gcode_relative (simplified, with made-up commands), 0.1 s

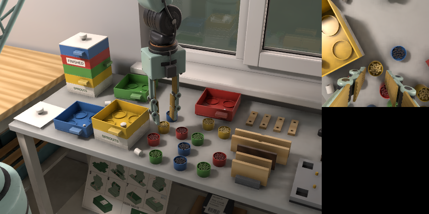R 598 -249 75, 1 1 -100, 78 -63 0, 50. Base. Camera -321 -714 739, 76 39 -52, 44 -90 -3

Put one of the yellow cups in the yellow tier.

G4 P0
